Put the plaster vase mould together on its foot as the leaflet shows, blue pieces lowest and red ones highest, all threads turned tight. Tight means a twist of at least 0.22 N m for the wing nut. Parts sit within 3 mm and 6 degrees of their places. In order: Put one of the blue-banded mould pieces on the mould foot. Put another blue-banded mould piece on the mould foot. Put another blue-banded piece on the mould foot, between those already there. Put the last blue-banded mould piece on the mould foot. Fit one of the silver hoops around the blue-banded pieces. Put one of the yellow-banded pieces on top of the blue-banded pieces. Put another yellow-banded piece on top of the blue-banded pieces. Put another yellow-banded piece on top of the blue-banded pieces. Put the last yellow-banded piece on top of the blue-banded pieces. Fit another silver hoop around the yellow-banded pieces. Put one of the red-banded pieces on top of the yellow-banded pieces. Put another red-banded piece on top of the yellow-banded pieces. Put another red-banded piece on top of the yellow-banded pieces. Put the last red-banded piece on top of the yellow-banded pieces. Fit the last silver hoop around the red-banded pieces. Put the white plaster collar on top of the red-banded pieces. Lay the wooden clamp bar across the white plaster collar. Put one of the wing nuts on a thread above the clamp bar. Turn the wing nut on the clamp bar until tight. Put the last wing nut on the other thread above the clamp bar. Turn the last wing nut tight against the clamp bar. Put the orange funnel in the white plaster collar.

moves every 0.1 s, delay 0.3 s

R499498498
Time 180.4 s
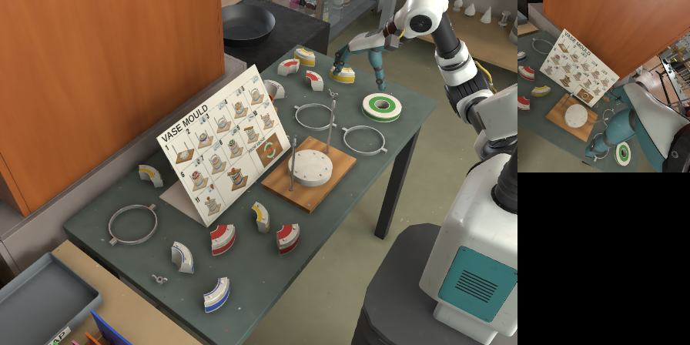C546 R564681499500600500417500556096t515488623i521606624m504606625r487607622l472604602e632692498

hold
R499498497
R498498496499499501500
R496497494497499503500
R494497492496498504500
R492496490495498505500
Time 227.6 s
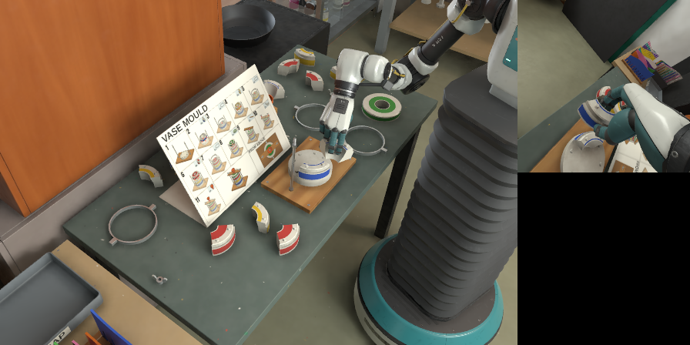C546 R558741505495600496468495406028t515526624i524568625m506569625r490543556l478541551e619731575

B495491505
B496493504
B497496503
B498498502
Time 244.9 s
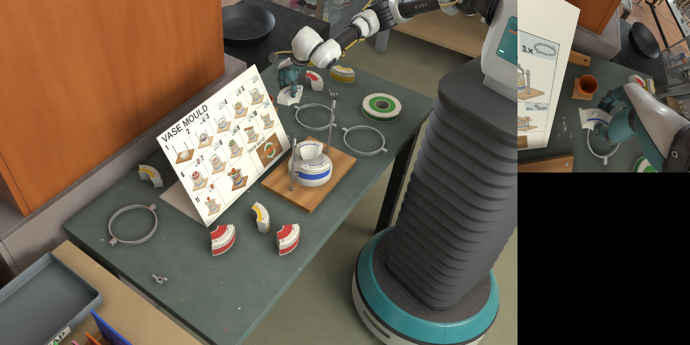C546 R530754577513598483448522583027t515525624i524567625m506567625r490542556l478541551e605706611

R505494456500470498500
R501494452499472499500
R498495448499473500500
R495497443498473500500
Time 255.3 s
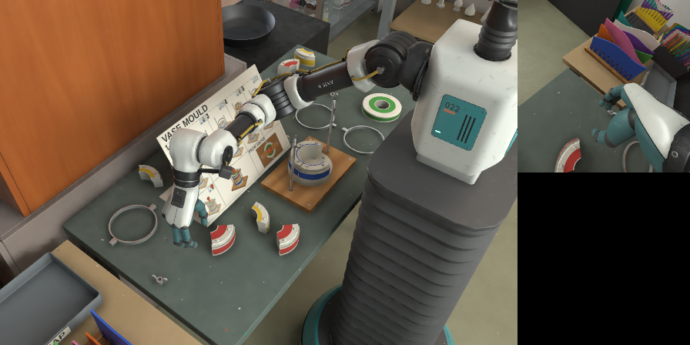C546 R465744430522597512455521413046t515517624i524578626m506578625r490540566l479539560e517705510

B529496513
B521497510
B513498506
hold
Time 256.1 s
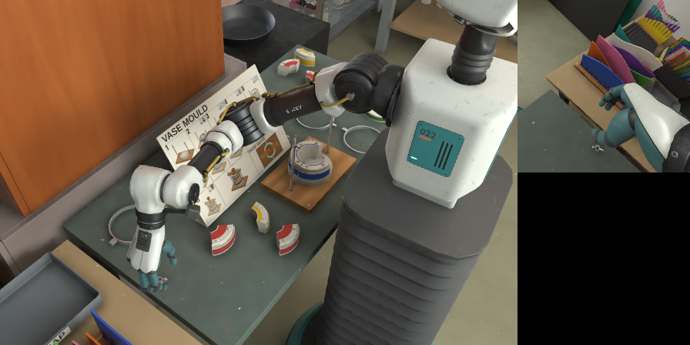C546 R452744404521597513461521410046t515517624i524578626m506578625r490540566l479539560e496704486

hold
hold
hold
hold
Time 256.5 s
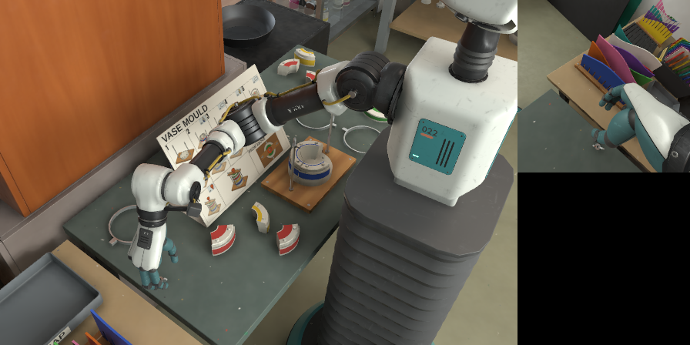C546 R452744405521597513461520410046t515517624i524578626m506578625r490540566l479539560e496705485

R493502512502499498500
R485507524504499495500
R476511537505500493500
R473512544506501492500
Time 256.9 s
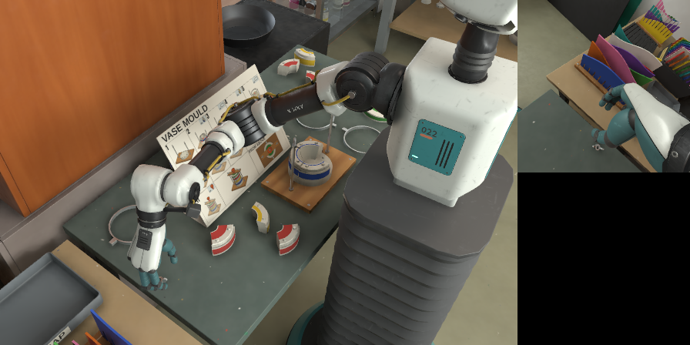C546 R452744405521597513461521410046t515517624i524578626m506578625r490540566l479539560e496705485

R472511549505502491500
R474510550504503491500
R476510552502505492500
R478509553501506493500
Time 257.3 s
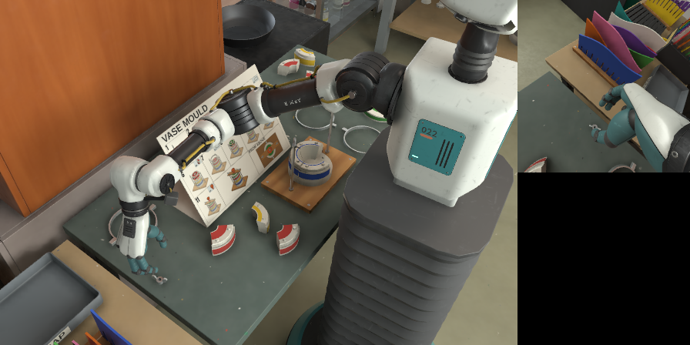C546 R441750423532592521464532413046t515517624i524578626m506578625r490540566l479539560e492696489

R478507554499508495500
R477505554497509497500
R476503553496511501500
R476502552496512504500
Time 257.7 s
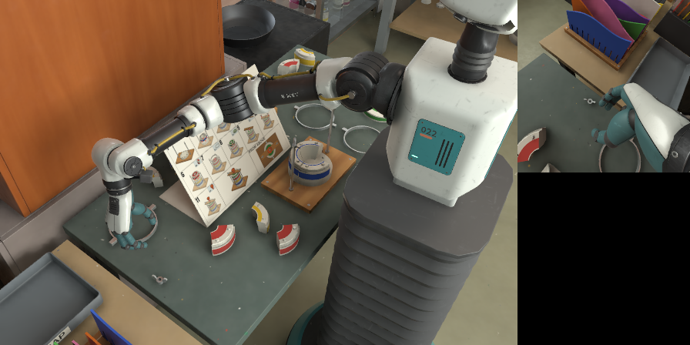C546 R432754444543588518460537416046t515517624i524578626m506578625r490540566l479539560e489689492

R477500554498514506500
R481500555500515506500
R486501556503515504500
R492503556506516502500
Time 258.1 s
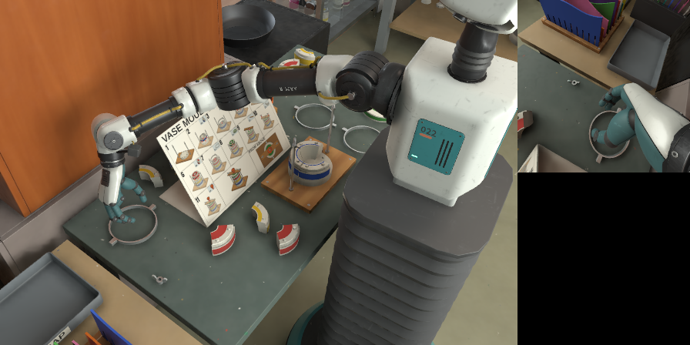C546 R421756465543590506446531422046t515517624i524578626m506578625r490540566l479539560e488682496

R500505553508516500500
R505505551509515499500
R510506546509514497500
R514505541508513496500
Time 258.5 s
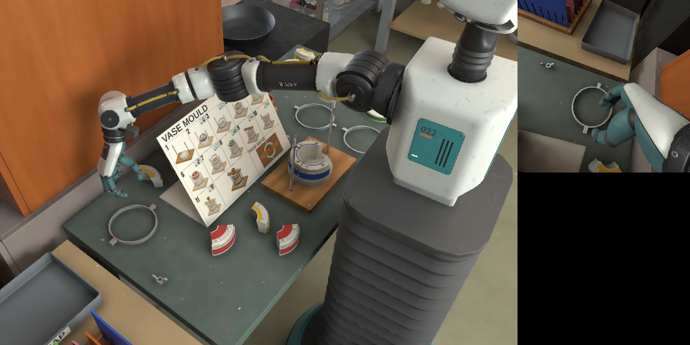C546 R416758487541591503429533438046t515517624i524578626m506578625r490540566l479539560e488678499

R518507539508511495500
R519507537507510496500
R521508532506509496500
R521506528504508497500
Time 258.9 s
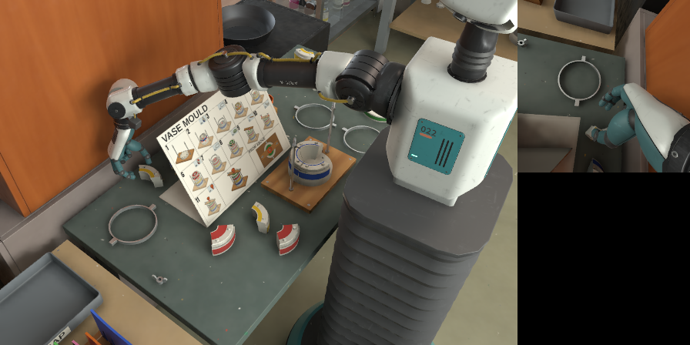C546 R420761506546589505421543456046t515517624i524578626m506578625r490540566l479539560e489678501

R520506522502506498500
R518505517501504499500
R513502509501502499500
hold
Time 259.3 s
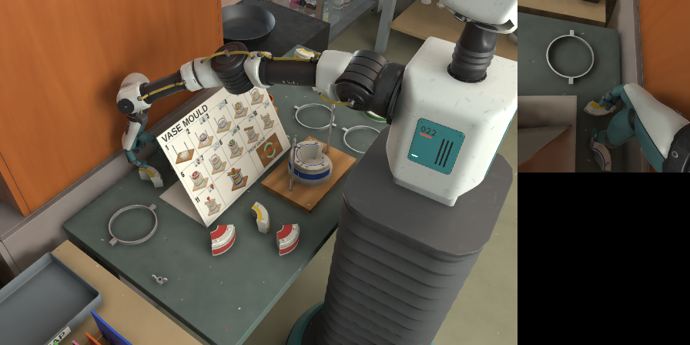C546 R426765517550586505419549467046t515517624i524578626m506578625r490540566l479539560e491677503

hold
hold
R504497497
R504497498500499501500
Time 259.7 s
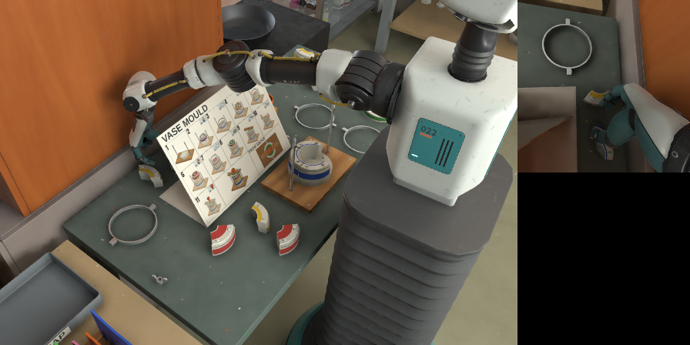C546 R429767521551586504419550469046t515517624i524578626m506578625r490540566l479539560e492677505

R504499502501496502500
R504501506502493504500
R506503509501496504500
R507501510500500504500
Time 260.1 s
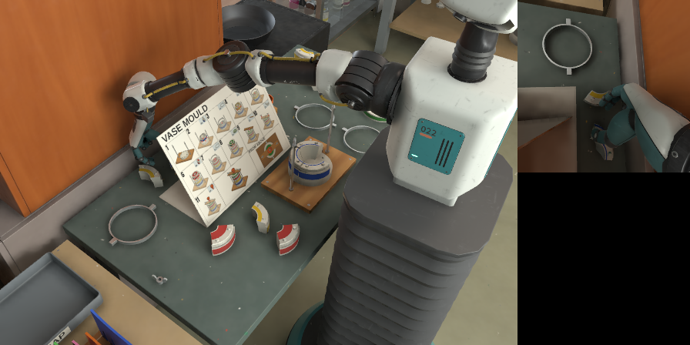C546 R429767522550586505419549468046t515517624i524578626m506578625r490540566l479539560e492678505

R507500507499503504500
R507500505500503503500
R509504504499504504500
R512509506498505506500
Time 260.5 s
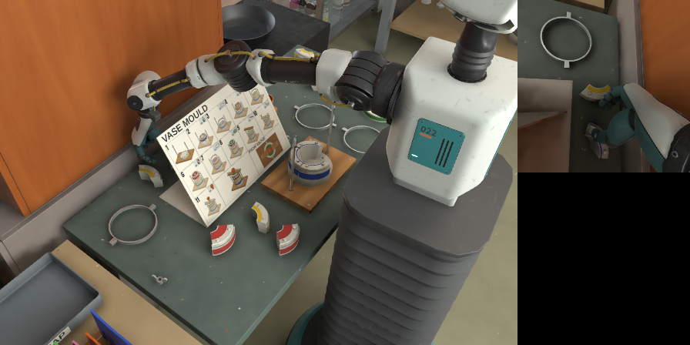C546 R429769526546588507418546466046t515517624i524578626m506578625r490540566l479539560e493678506

R514512509498507507500
R515512510498508508500
R514510510498508507500
R512507509499507507500
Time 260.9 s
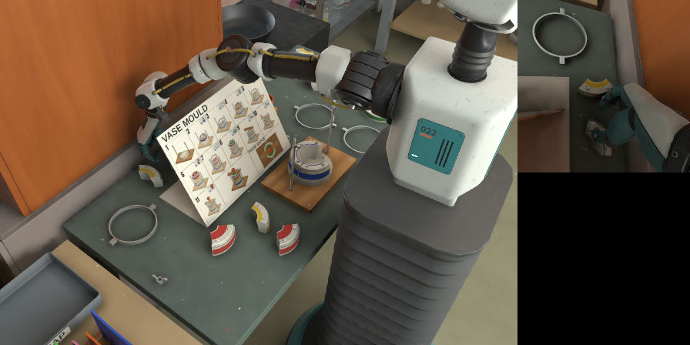C546 R432773529541591502413539470046t515517624i524578626m506578625r490540566l479539560e494675509

R509506505500506505500
R506506502500504503500
R504503499
hold
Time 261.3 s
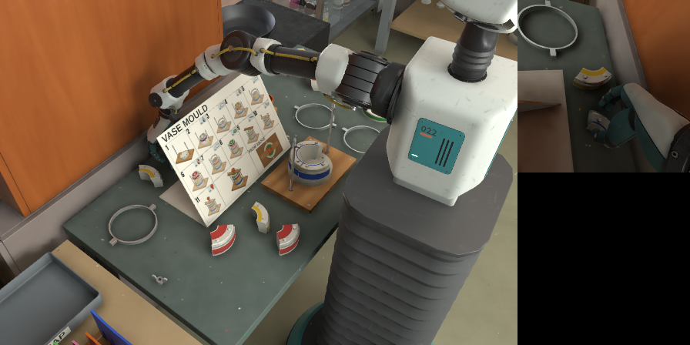C546 R436779534531595497407530480046t515517624i524578626m506578625r490540566l479539560e497673513

hold
Rt500506500i500494500m500494500
Rt500512500i500488500m500488500
Ri500487500m500488500
Rt500510500i500487500m500488500
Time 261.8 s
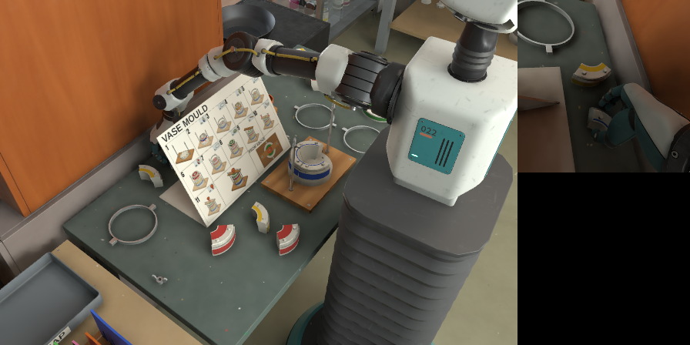C546 R436780534530595496406529481046t515517624i524578626m506578625r490540566l479539560e498675513

Rt500499500i500498500m500499500
Rt501507498i499497498m500498498r500500499l500500499
Rt502517495i498495497m500496497r500500497l500500497
Rt502521494i498492497m499492497l501500497
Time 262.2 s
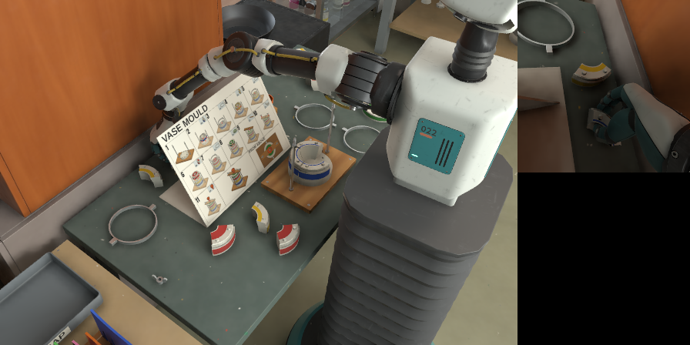C546 R436780534530595496406529481027t515524625i525565626m506566626r490540566l479539560e498675513

Ri499491497r500500497
Ri499489498m500491497r500500497l501501498
Rm500491497l501500498
Rr500500497l500500498
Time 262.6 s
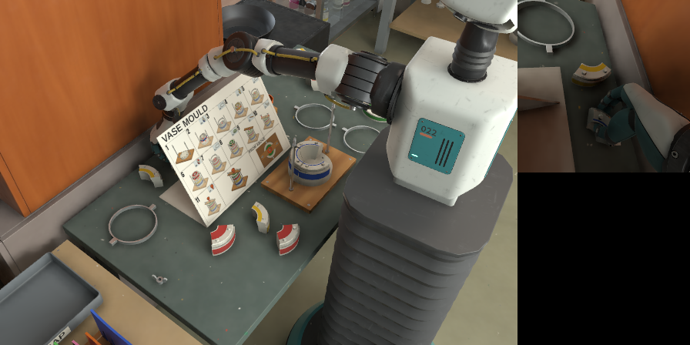C546 R436780534530595496406529481025t515527624i523566625m506567625r490540563l479539557e498675513

Rt501519495r500500497l500500498
hold
Rr500501498l500501498
R502496497500499500500
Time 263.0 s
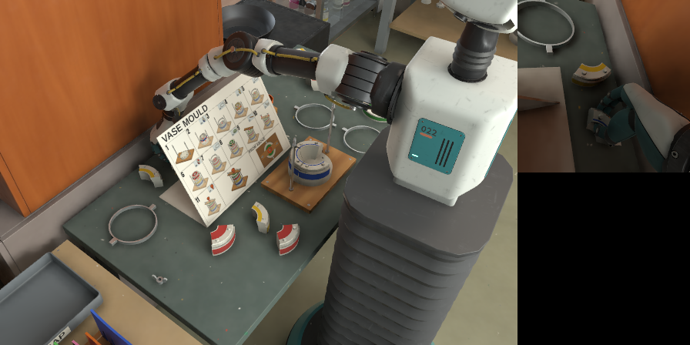C546 R436780534530595496406529481025t515526624i524566626m506566625r490540560l479540555e498675513

R502494494500496499500
R502490490499493498500r499501499l500501499
R499485485499490495500
R497480483498489493500
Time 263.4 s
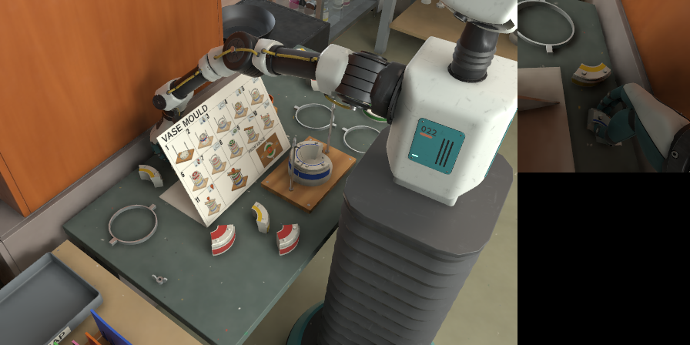C546 R436780534530595496406529480025t515526624i524565626m506566625r491541558l479541552e498675513

R494473479496490493500i498490497r500501499l500501499
R491470475495491494500
R488472472495493497500
R488477472494495500500
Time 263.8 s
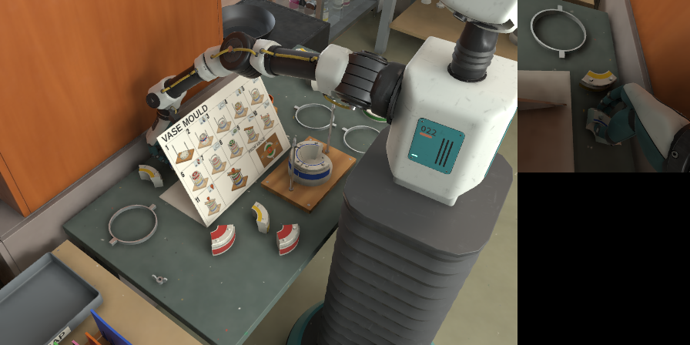C546 R435776530536593498411534469024t515527624i524566626m506566625r490542557l478541552e496674511

R488482473494496502500
R488485473494497503500
R488487471494498504500
R487487469493498505500
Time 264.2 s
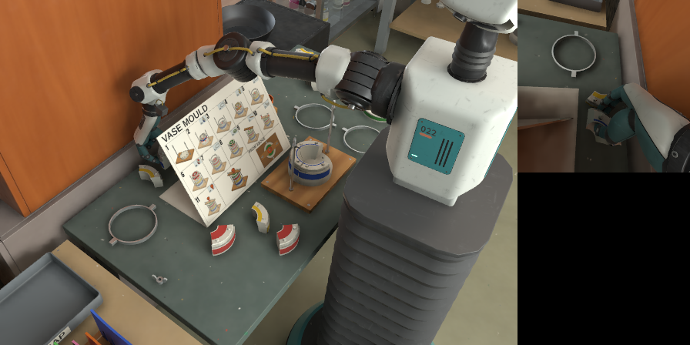C546 R429766519541591494417534456024t515527624i523566626m506566625r490542556l478542551e492673507

R485487466493497506500
R485488463493497506500
R485488457492496507500
R487489451491494507500
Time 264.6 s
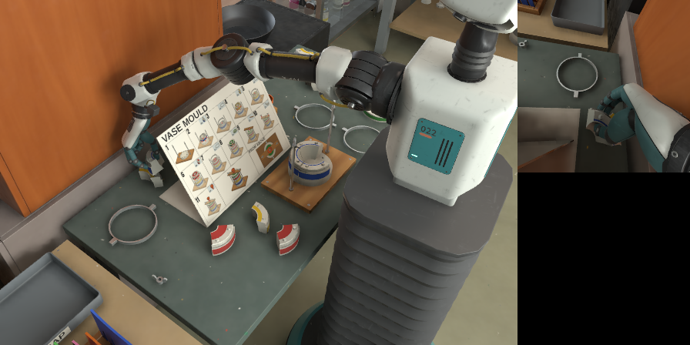C546 R422762508536593487417525450024t515527624i523566626m506566625r490542556l478542551e491673505

R495494447492491506500
R504499446494488504500
R517504448497484502500
R527506450498481500500t503519495r500501500
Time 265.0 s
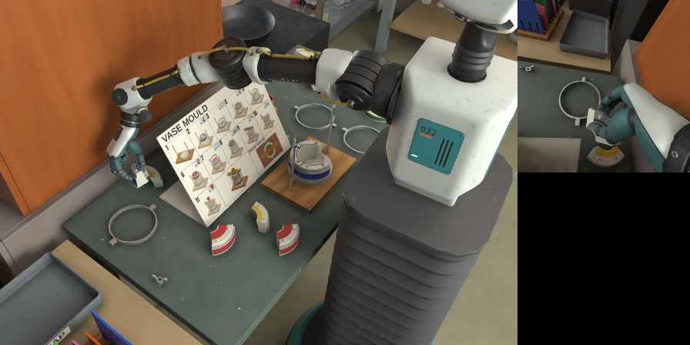C546 R415759491529593479419512442024t515527624i523566626m506566625r490542556l478542551e490675503

R534503457499478497500
R537496462499476495500
R538486463497472494500
R539479461494470493500
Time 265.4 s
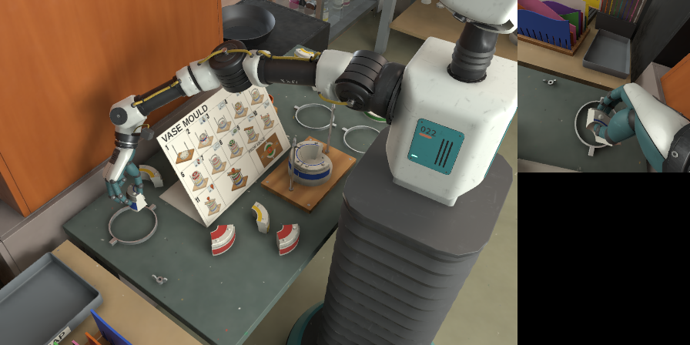C546 R422762470532593482435508425024t515527624i523566626m506566625r490543556l478542551e490676503

R537476457491470494500
R532477456490473496500
R519480465493482498500
R504481478499494500500
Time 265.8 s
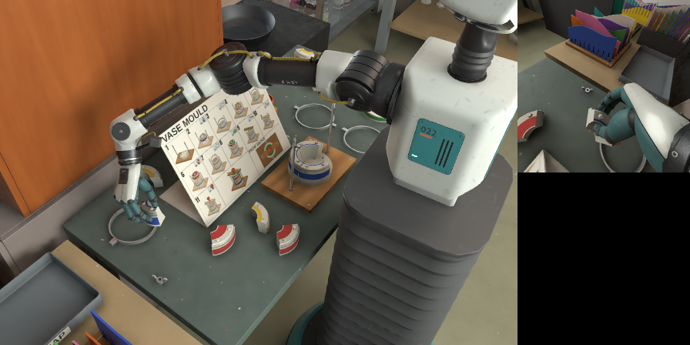C546 R436757456545589492469507405024t515527624i523566626m506566625r490543556l478542551e490678501

R485478489506508501500
R469473493511520501500
R458469494514527501500
R454467493515531501500
